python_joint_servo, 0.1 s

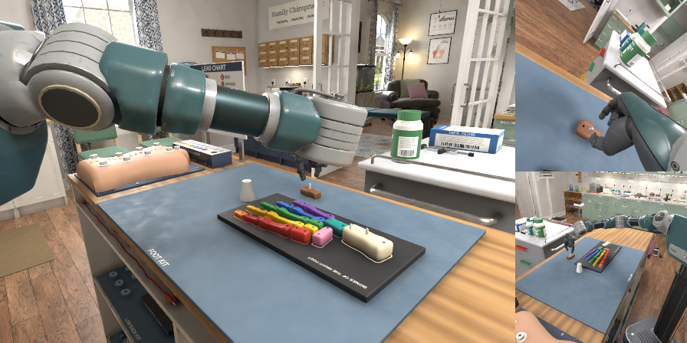R joints 36 71 -37 90 39 -80 74, 529 -528 75, -1 0 -100, 50 -86 0, 19, tips 16 23 124, 15 71 125, 6 43 74, -10 41 66, -22 39 59. Torso joints 722. Base. Camera -339 -373 362, 95 0 -30, -1 -100 -4
arm.servo_j([0.630, 1.242, -0.641, 1.570, 0.686, -1.389, 1.288])
arm.gripper.move(0.019)
arm.move_thumb(0.016, 0.023, 0.124)
arm.move_index(0.015, 0.071, 0.125)
arm.move_middle(0.006, 0.043, 0.074)
arm.move_ring(-0.010, 0.041, 0.066)
arm.move_little(-0.022, 0.039, 0.059)
torso.move(0.722)
base.move(0.000, 0.000, 0.000)

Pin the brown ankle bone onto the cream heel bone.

arm.servo_j([0.624, 1.241, -0.643, 1.568, 0.682, -1.381, 1.293])
arm.move_ring(-0.010, 0.040, 0.066)
arm.move_little(-0.021, 0.039, 0.059)
